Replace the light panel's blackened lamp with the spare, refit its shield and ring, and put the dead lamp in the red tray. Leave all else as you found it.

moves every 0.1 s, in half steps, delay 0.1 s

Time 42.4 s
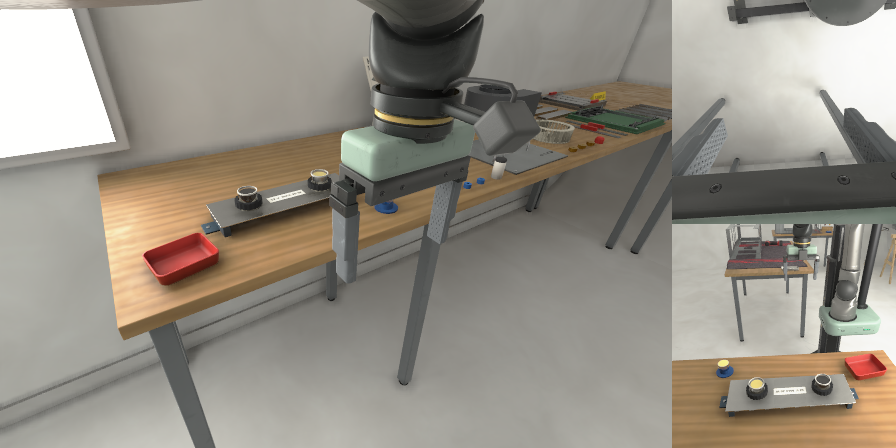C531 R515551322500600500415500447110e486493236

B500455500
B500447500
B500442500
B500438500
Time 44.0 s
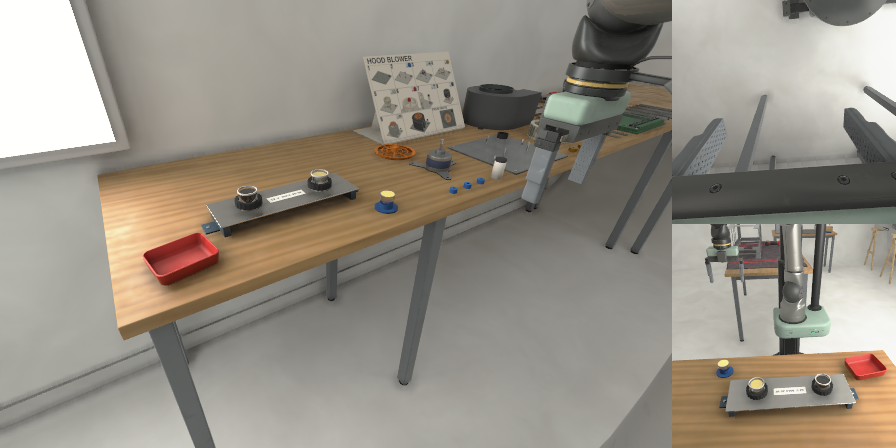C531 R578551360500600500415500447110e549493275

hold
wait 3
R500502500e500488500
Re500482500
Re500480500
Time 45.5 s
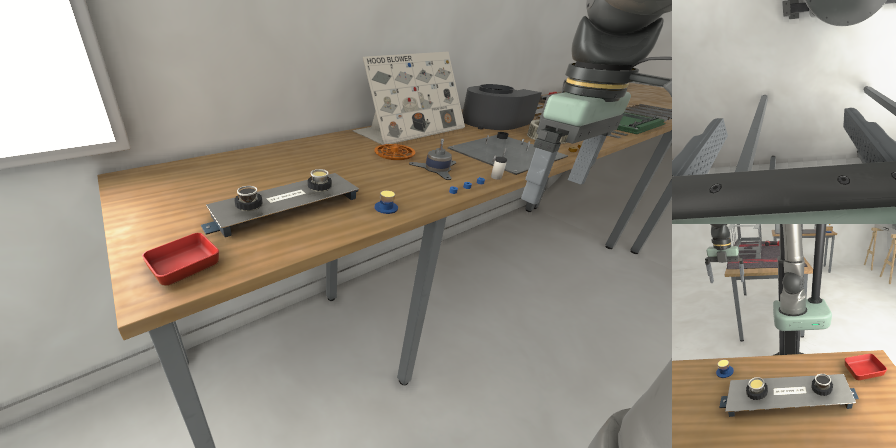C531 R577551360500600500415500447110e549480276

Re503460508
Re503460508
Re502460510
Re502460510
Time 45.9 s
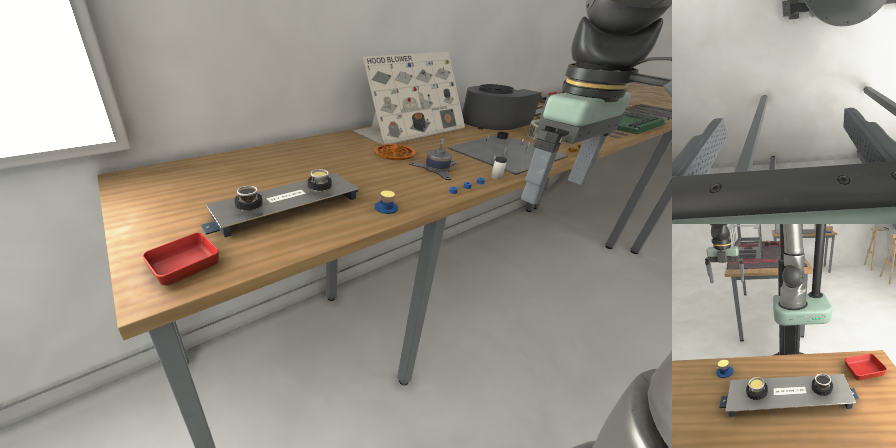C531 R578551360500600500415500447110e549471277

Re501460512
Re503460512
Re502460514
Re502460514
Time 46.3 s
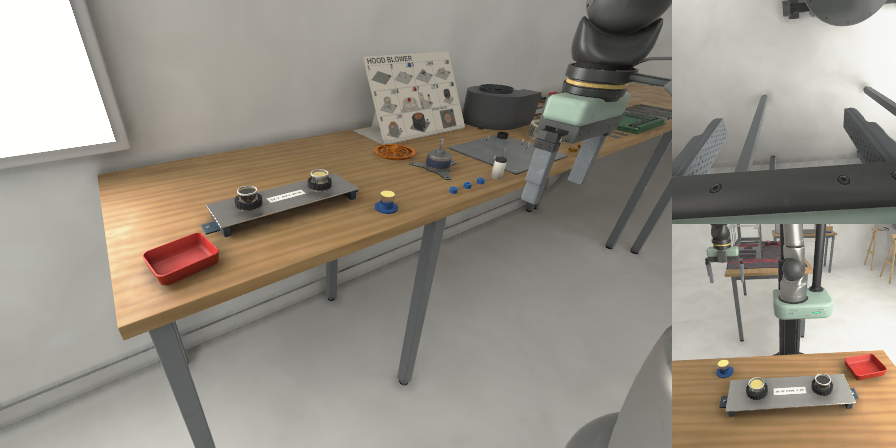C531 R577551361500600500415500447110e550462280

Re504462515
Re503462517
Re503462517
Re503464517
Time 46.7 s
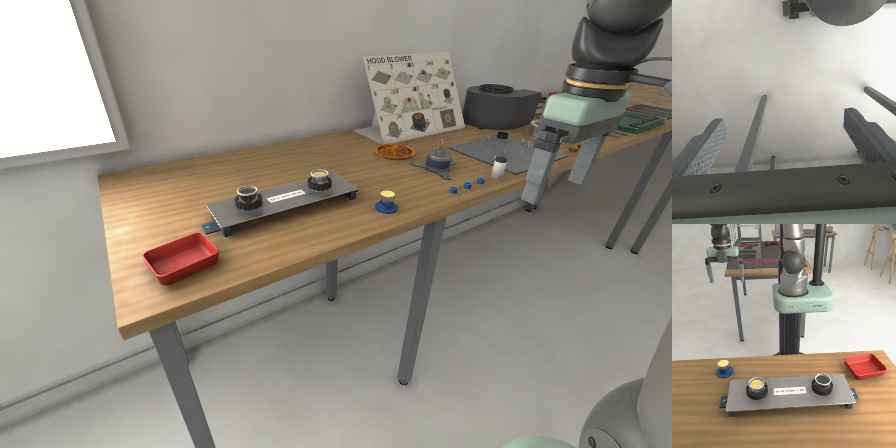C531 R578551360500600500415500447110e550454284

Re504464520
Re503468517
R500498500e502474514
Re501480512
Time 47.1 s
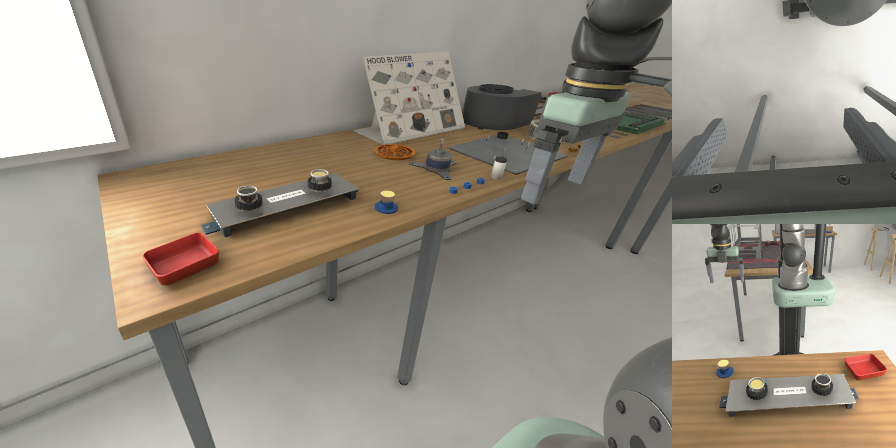C531 R578551361500600500415500447110e551446288

Re502484510
Re503486508
hold
Re501494503
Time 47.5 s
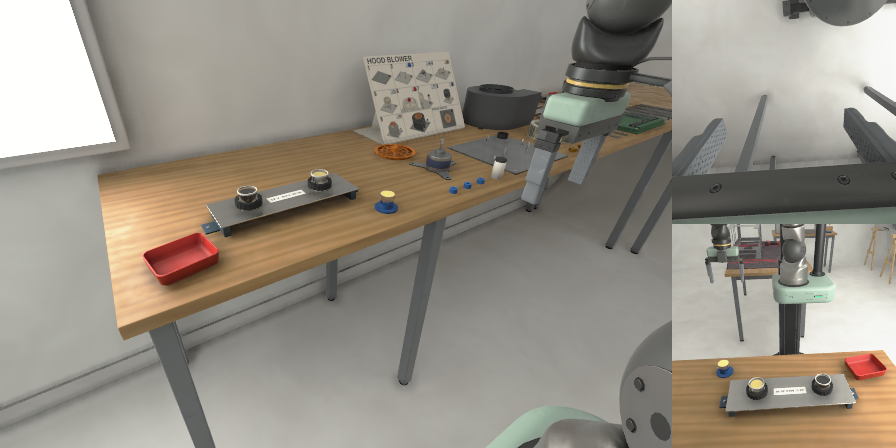C531 R578551360500600500415500447110e551442290

hold
hold
hold
R497498501500504500466
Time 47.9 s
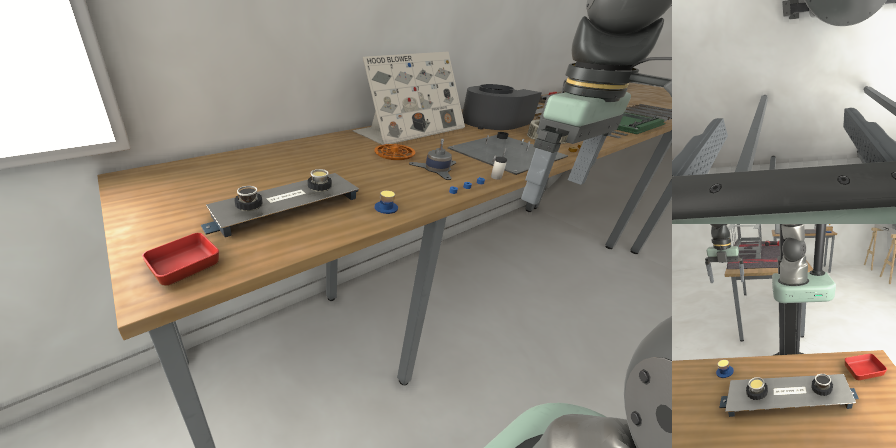C531 R578551360500600500415500447110e552441291

R480498510500524500500
R456500521500544500500
R431500533500552500500
R411500542500554500500
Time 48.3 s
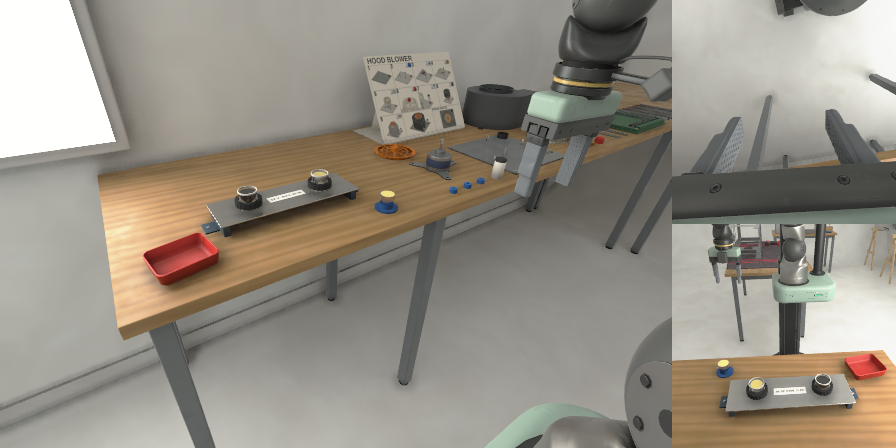C531 R573551363500600500407500463076e550441292

R402500546500554500500
R400502545500554500500
R400502545500556500500
R401502548501556503500
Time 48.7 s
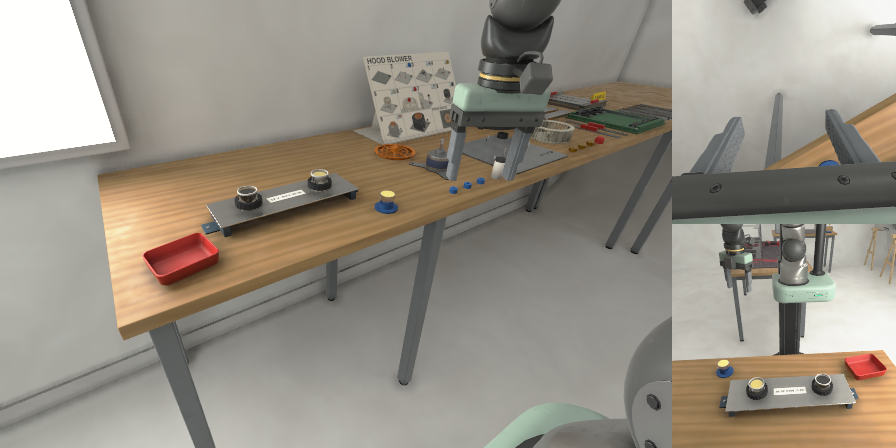C531 R552552372501600500400501503076e545443297

R401500548501554503500
R402500546500554500500
R402502546500554500500
R402502546502554501500
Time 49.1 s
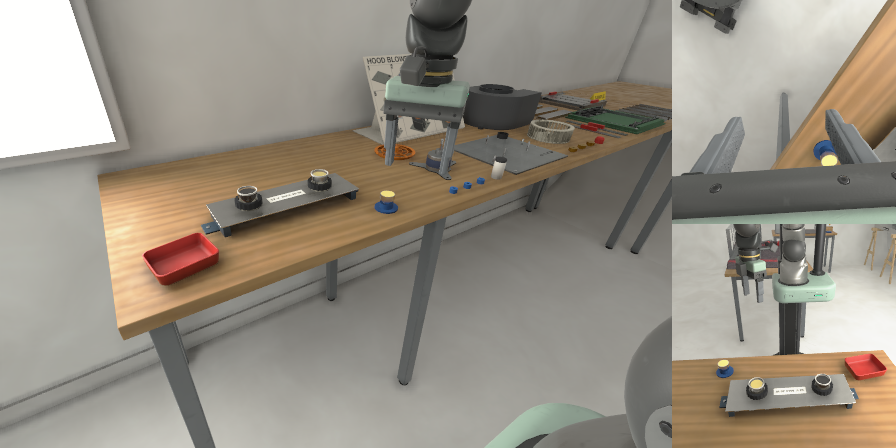C531 R529552383500600500410500544076e538446306

R400502545502554501500
R400502547500554500500
R401502548500554500500
R401500548500554500500
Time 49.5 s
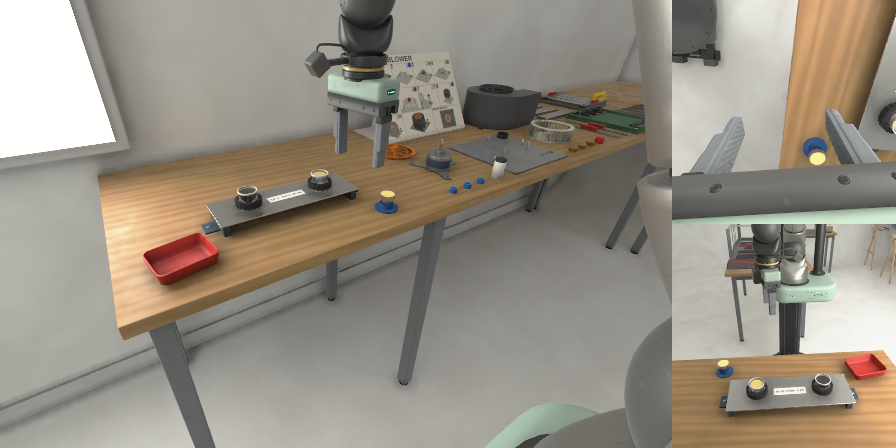C531 R507552393500600500436500577076e526453315

R402500546502556501500
R400502545502556501500
R402502546502554501500
R401504548500554500500
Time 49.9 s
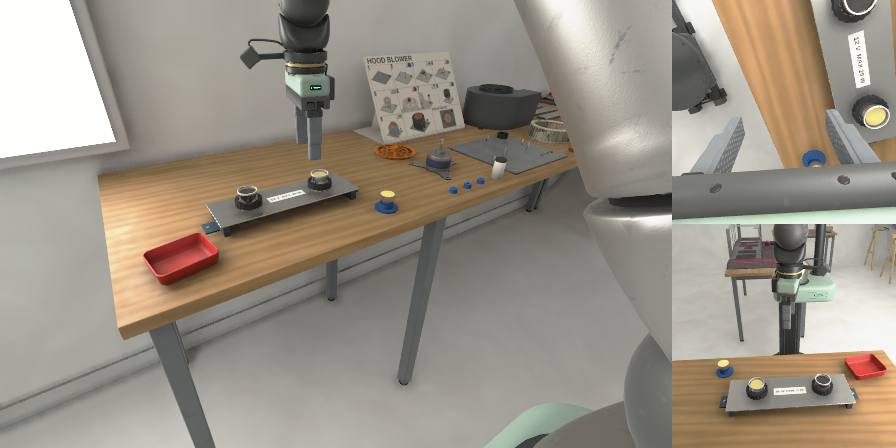C531 R485552403500600500474500596076e513463323

R404510547500554500500
R407522546502552501500
R422548538502552501500
R442572528502554501500
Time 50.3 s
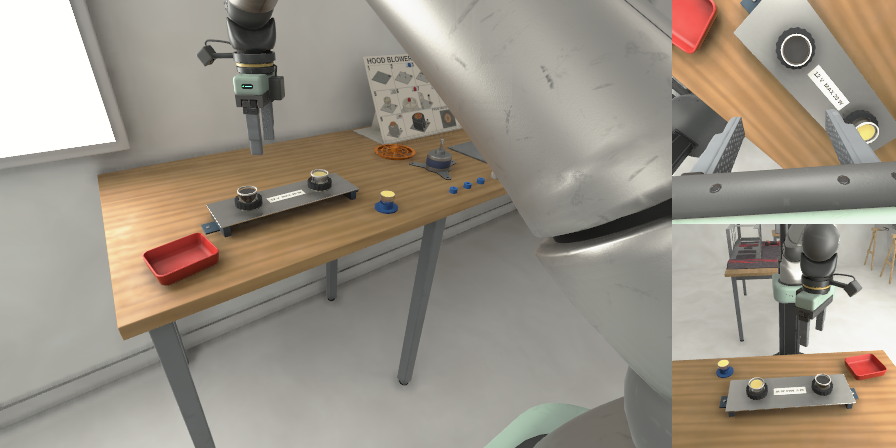C531 R463555413501600500515500599076e499480332

R466572515502556501500
R488554507502550501500
R498528504502530501500
hold
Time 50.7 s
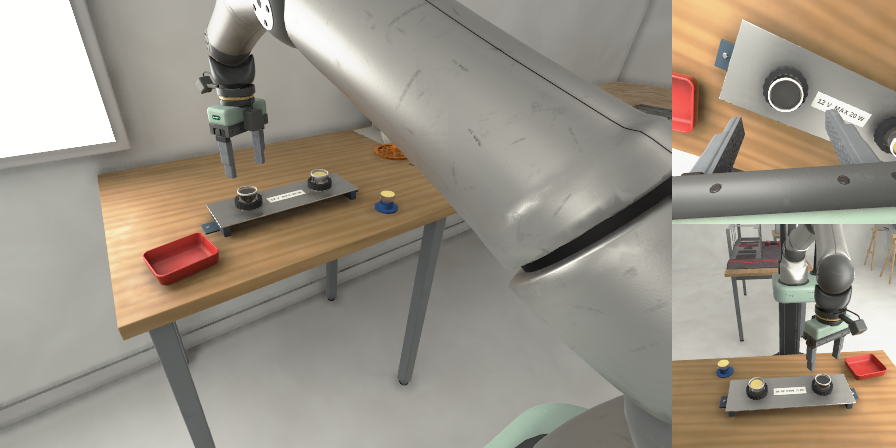C531 R455569417500600500553500585076e493494337

hold
hold
R496526505
R494554508
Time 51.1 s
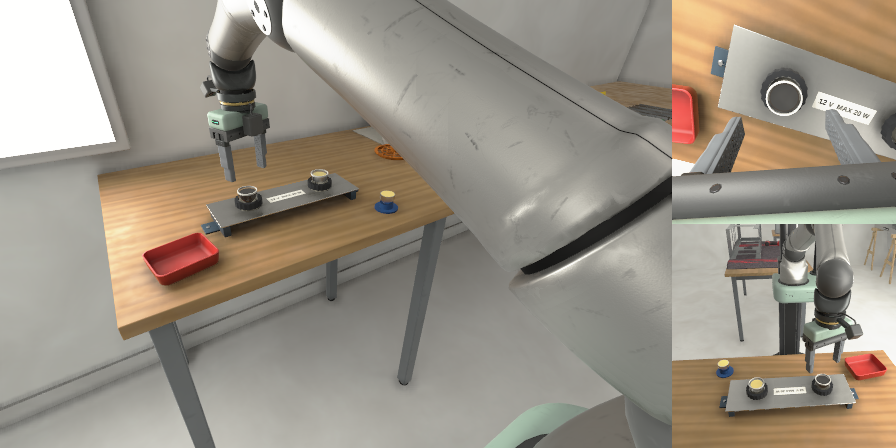C531 R455570417500600500556500583076e493494337

R494570508
R496566503
R499552502
R500534500
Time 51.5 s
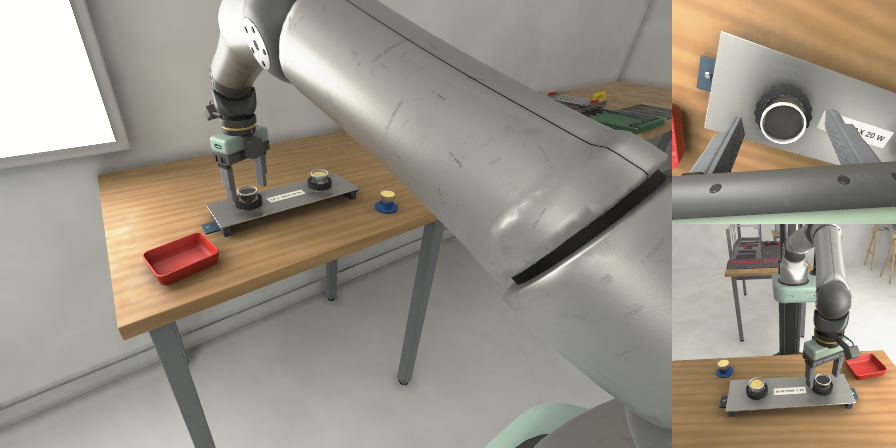C531 R454584418500600500556500583076e491501339

R500514500
R500504500
hold
R500500500500502500460
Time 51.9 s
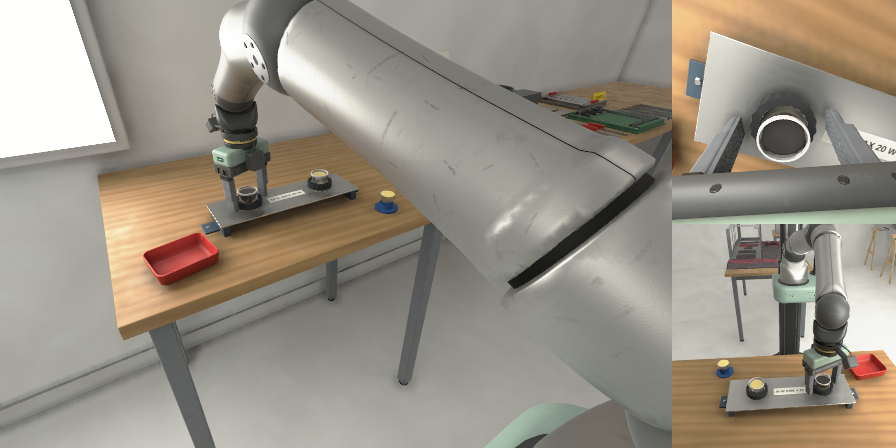C531 R454588419500600500556500583076e490504340

R500500500500502500460
R500500500500500500460
R502500501500500500490
R502500501500500500490
R502500501500500500490
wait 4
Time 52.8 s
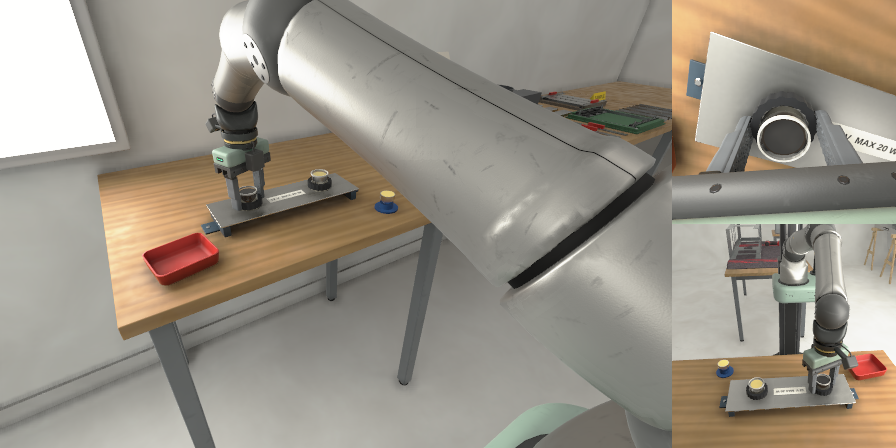C531 R454588418500600500557500582057e491504340

R502500501500452500500
R502500501500406500500
R502500501500394500500
R502500501500392500500
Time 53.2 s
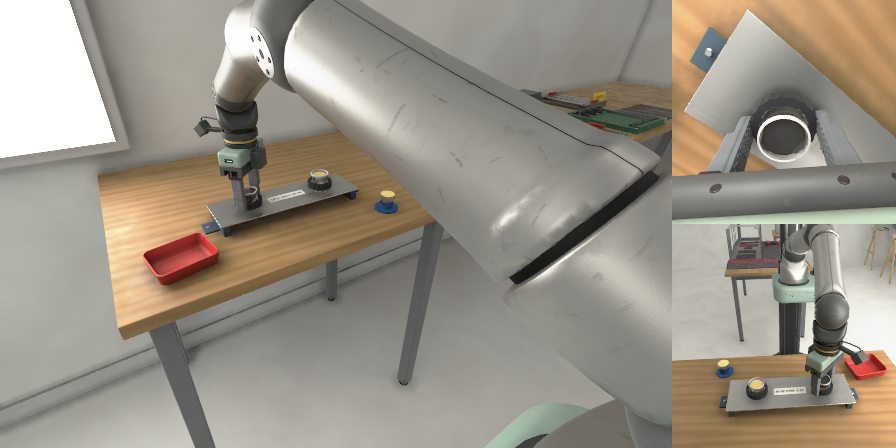C531 R454588418500600500515500599057e492503341

R502500501500390500500
R500500500500390500500
R500500500500392500500
R500500500500392500500
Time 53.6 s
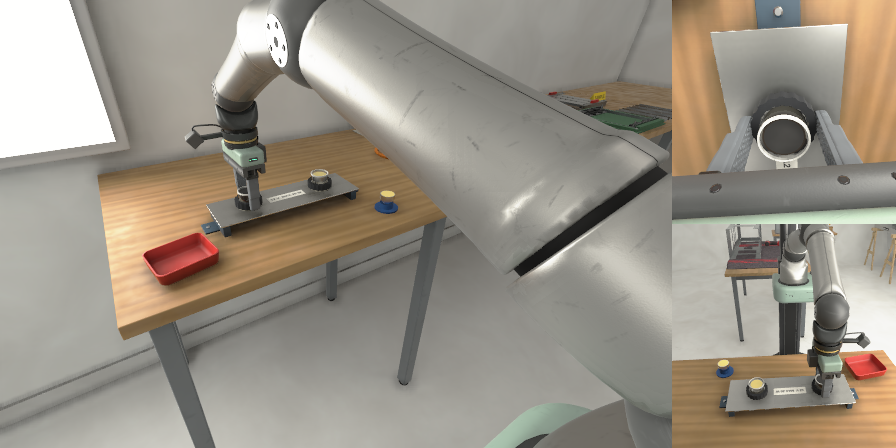C531 R454588419500600500436500577057e495502343

R502500501500392500500
R503500499500392500500
R503500499500392500500
R503500499500390500500
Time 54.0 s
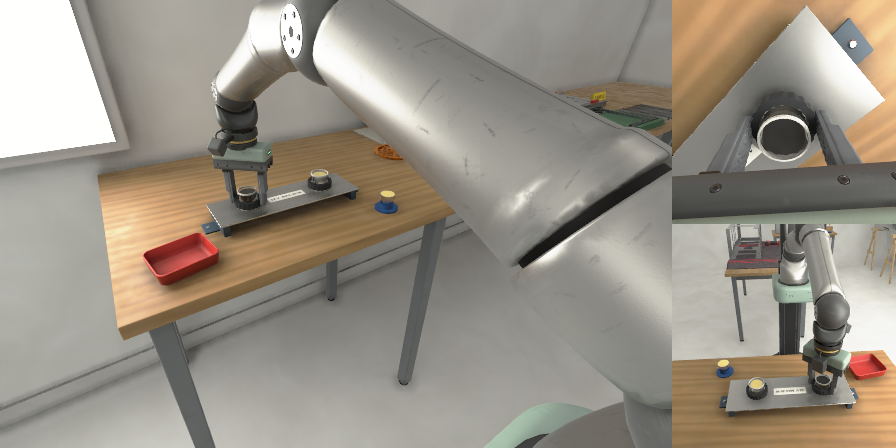C531 R453588419500600500400500505057e499502345

R503500499500390500500
R503500499500392500500
R503500499500392500500
R503500499498392499500
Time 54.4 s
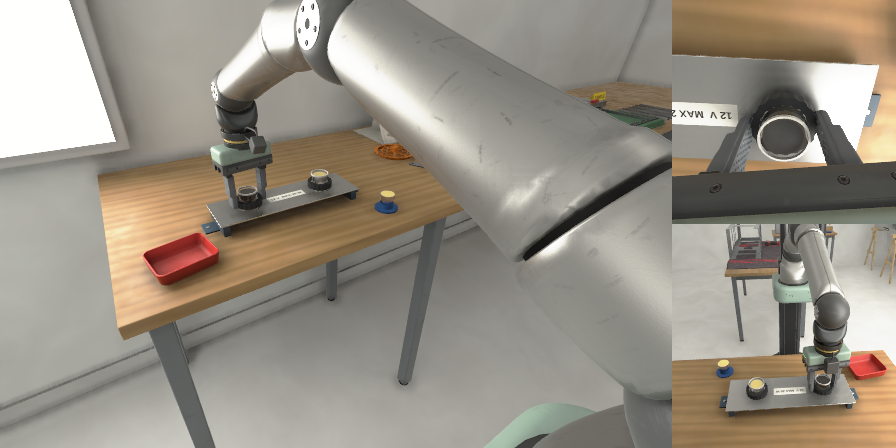C531 R453588419500600501430500428057e502502347

R503500499498392499500
R503500499500392500500
R503500499500392500500
R503500499500390500500
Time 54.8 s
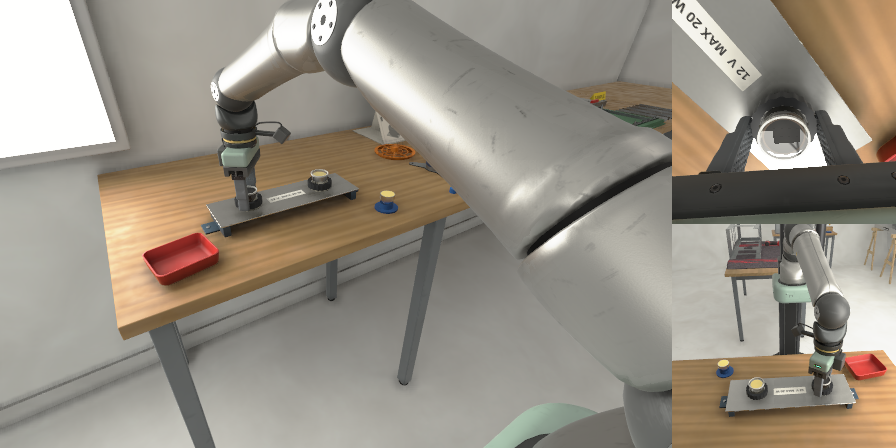C531 R453588419500600500506500400057e505503349

R504500500500390500500
R504500502500392500500
R502500501500392500500
R502500501500392500500
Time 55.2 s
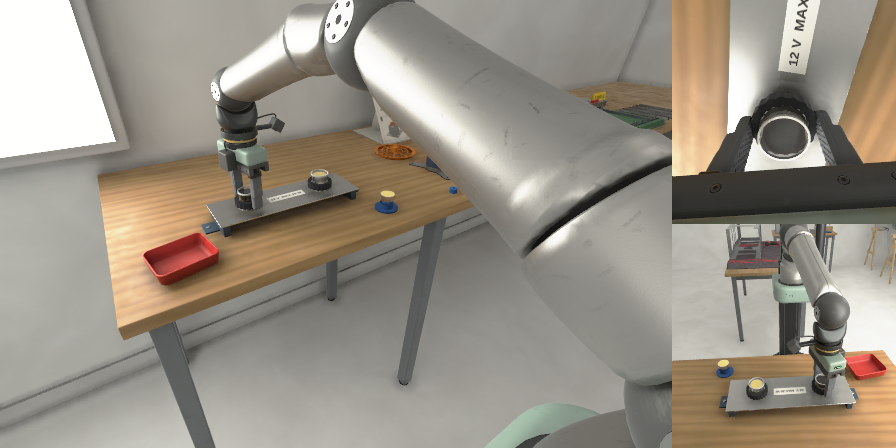C531 R453588418500600500579500438057e508504351

R502500501500392500500
R502500501500400500500
R502500501500438500500
hold
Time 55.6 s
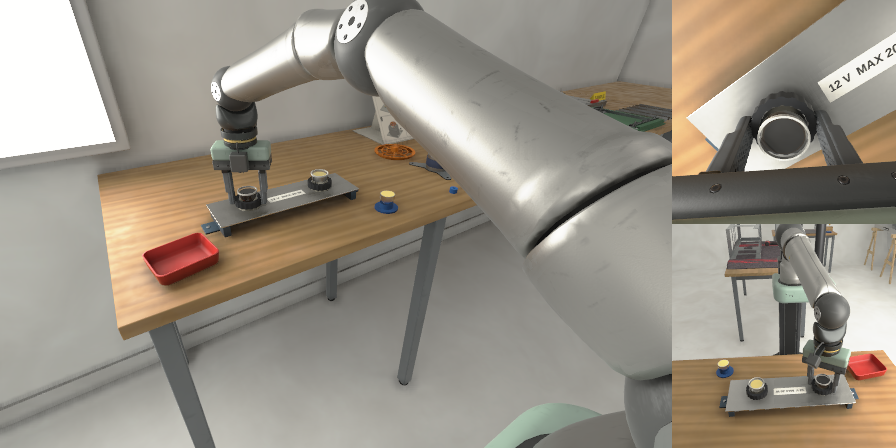C531 R453588418500600500600500509057e511506353

R502502501500496500500
hold
hold
R502502501500502500510
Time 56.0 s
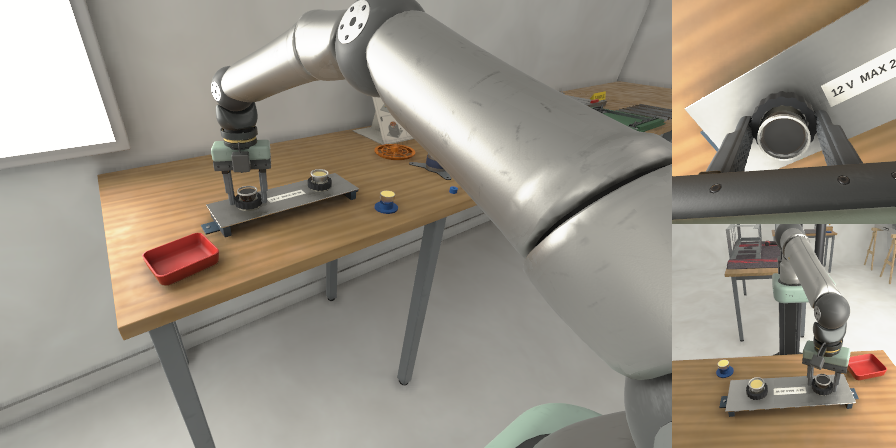C531 R453588418500600500599500514057e511506353

hold
hold
hold
R500500500500508500500
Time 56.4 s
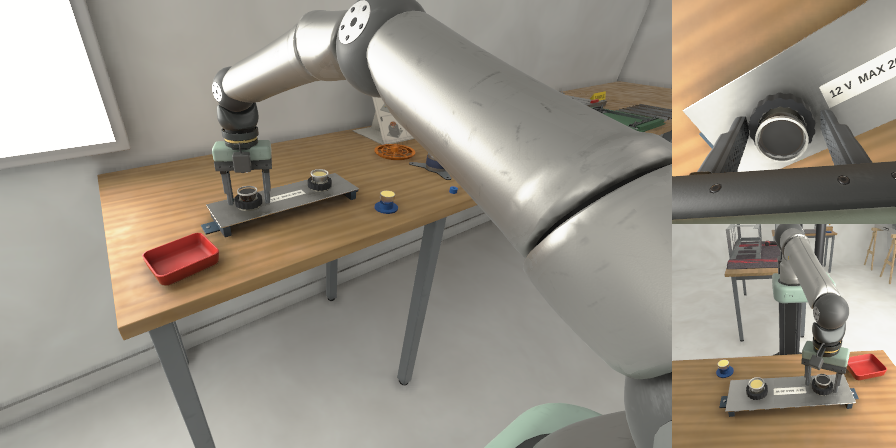C531 R454588419500600500599500513067e512506353

R500498500500546500500
R498498499500588500500e495494497
R498500499500606500500
R502502501500608500500
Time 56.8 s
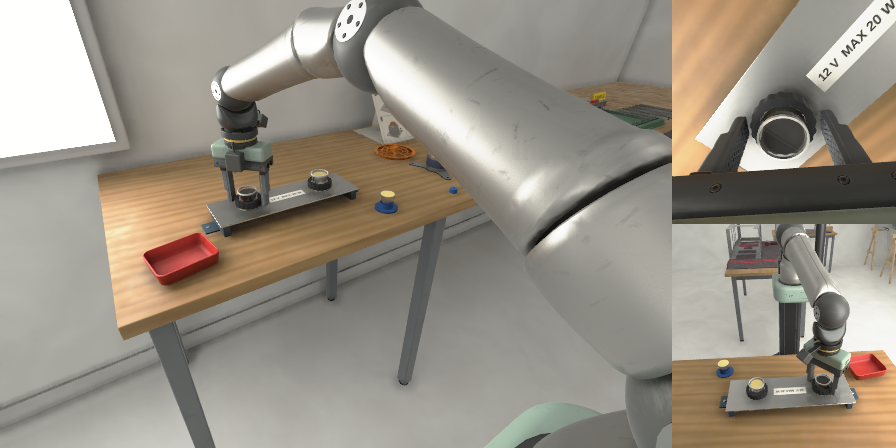C531 R454588418500600500595500468067e511505353

R500500500500608500500
R498500499500608500500
R500500500500608500500
R500498500500608500500
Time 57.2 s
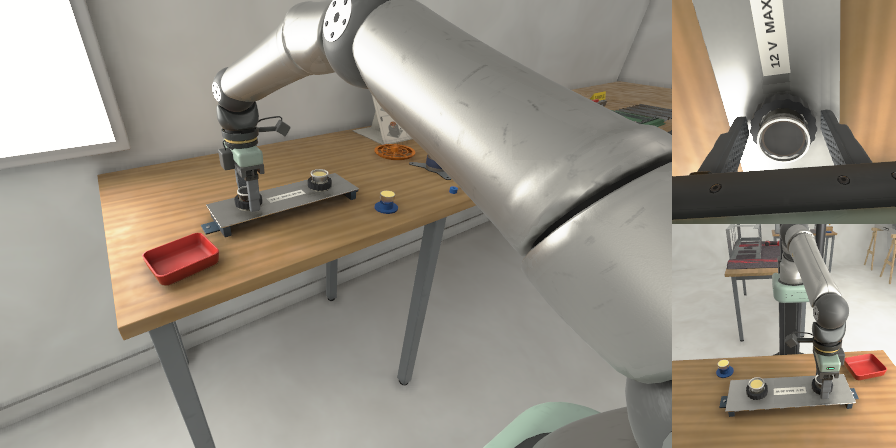C531 R454588419500600500540500408067e508503351

R500498500500608500500
R500500500498610499500
R500500500498608499500
R500502500500608500500
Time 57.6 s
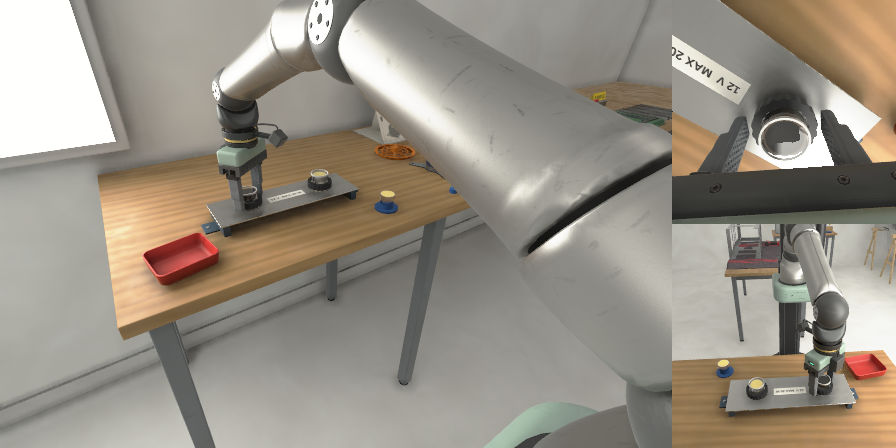C531 R454588419500600500458500409067e505502349

R500500500500608500500
R500500500500608500500
R500500500500608500500
R500500500500608500500
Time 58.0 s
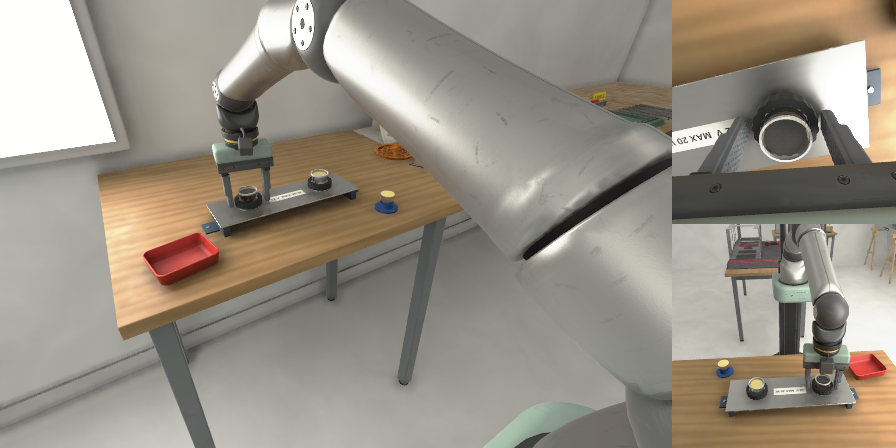C531 R454588419500600500405500470067e501501346

R499498502500608500500
R500500500500608500500
R500500500500610500500
R500500500500608500500
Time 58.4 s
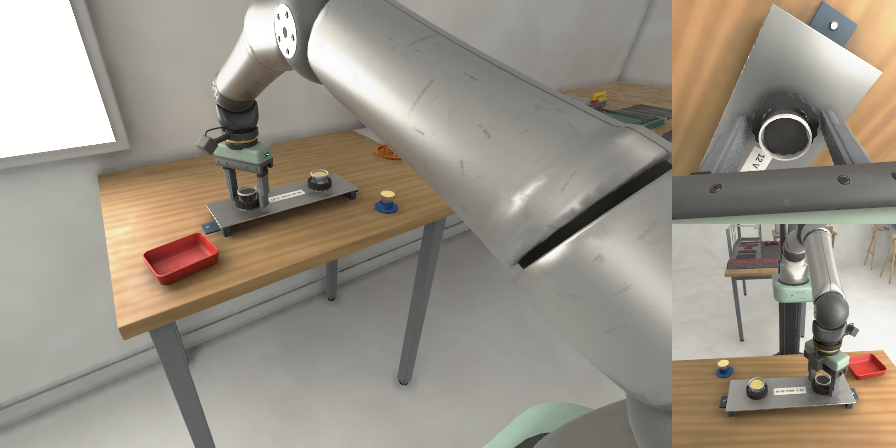C531 R454588419500600500414500551067e497501344

R500500500500608500500
R500500500500608500500
R500500500500608500500
R500500500500608500500
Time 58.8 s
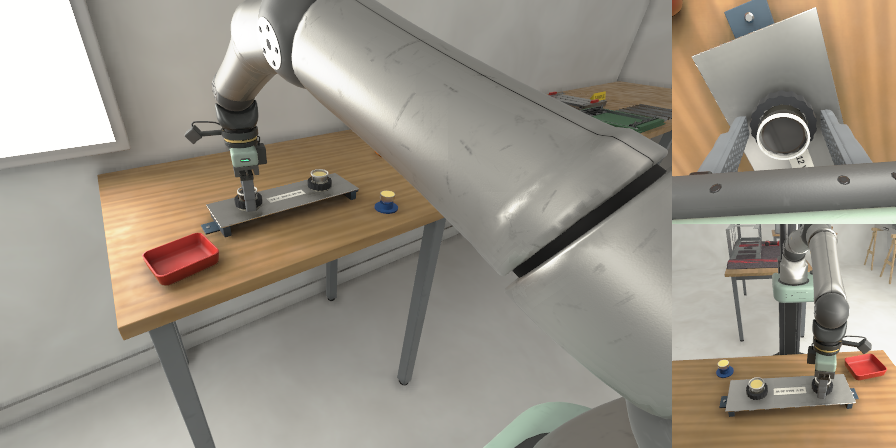C531 R454588419500600500480500598067e494502342

R500500500500608500500
R500502500500600500500
R500502500500562500500
R500500500500522500500
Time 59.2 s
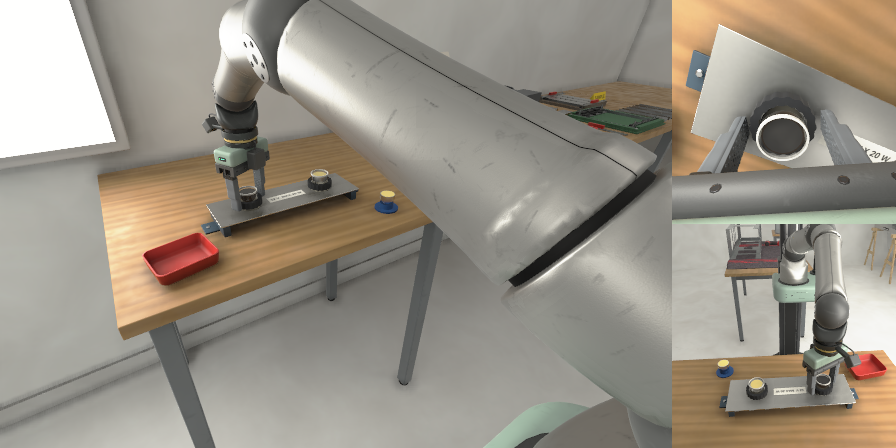C531 R454588419500600500553500585067e490503340

hold
R500500500500498500460
R500500500500498500460
R500500500500500500460
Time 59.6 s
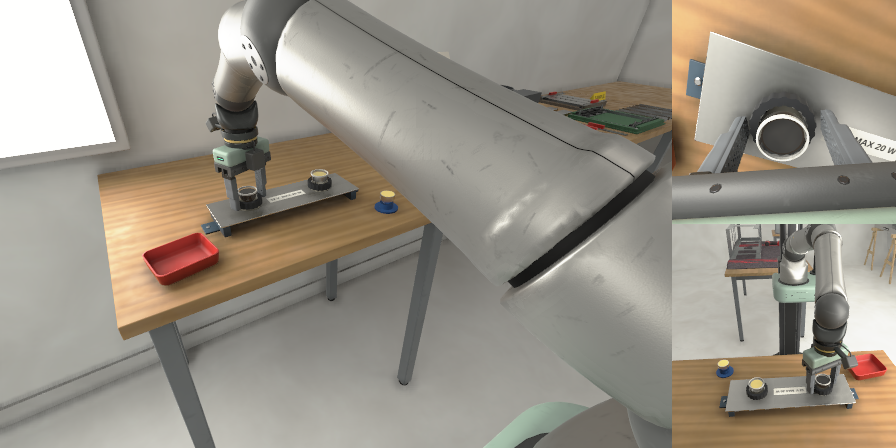C531 R454588419500600500557500582067e490503340

hold
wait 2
R502500501500500500460
R502500501500500500490
R502500501500492500490
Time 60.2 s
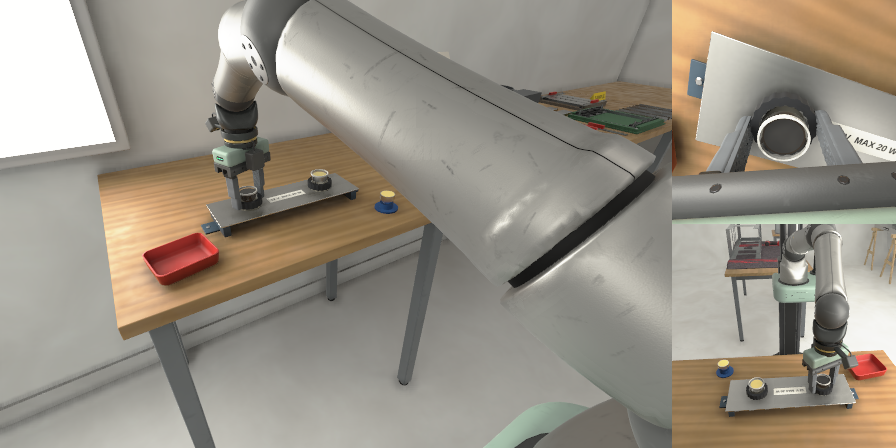C531 R454588418500600500556500583057e490503340

R502500501500454500490
R502500501500412500500
R502500501500394500500
R502500501500392500500
